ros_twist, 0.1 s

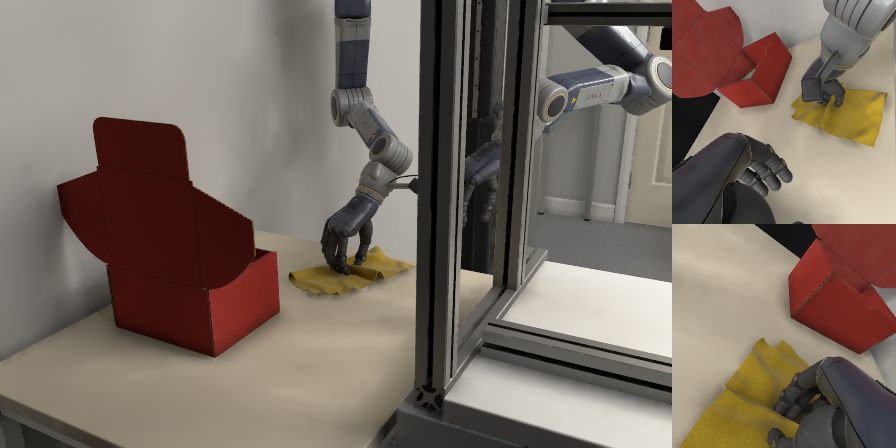R 384 -52 14, 4 -2 -100, 94 -34 4, 13, tips 16 35 122, 21 62 124, 4 65 124, -12 63 122, -28 64 109. L 345 173 143, 0 0 -100, -67 74 0, 39, tips 14 -20 124, 21 -74 125, 4 -74 125, -13 -74 122, -28 -77 109. Base. Camera 1452 559 549, -81 -49 -34, -51 86 -3

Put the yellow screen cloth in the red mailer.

right_twist: {linear: {x: 0.000, y: 0.000, z: 0.000}, angular: {x: -0.04, y: -0.04, z: 0.00}}
right_gripper: {position: 0.011}
right_thumb: {thumb_x: 0.000, thumb_y: 0.000, thumb_z: 0.000}
right_index: {index_x: 0.000, index_y: 0.000, index_z: 0.000}
right_middle: {middle_x: 0.000, middle_y: 0.000, middle_z: 0.000}
right_ring: {ring_x: 0.000, ring_y: -0.010, ring_z: 0.000}
right_little: {little_x: 0.000, little_y: 0.000, little_z: 0.000}
left_twist: {linear: {x: 0.000, y: 0.000, z: 0.000}, angular: {x: 0.00, y: 0.00, z: 0.00}}
left_gripper: {position: 0.039}
left_thumb: {thumb_x: 0.000, thumb_y: 0.000, thumb_z: 0.000}
left_index: {index_x: 0.000, index_y: 0.000, index_z: 0.000}
left_middle: {middle_x: 0.000, middle_y: 0.000, middle_z: 0.000}
left_ring: {ring_x: 0.000, ring_y: 0.000, ring_z: 0.000}
left_little: {little_x: 0.000, little_y: 0.000, little_z: 0.000}
cmd_vel: {linear: {x: 0.000, y: 0.000}, angular: {z: 0.00}}
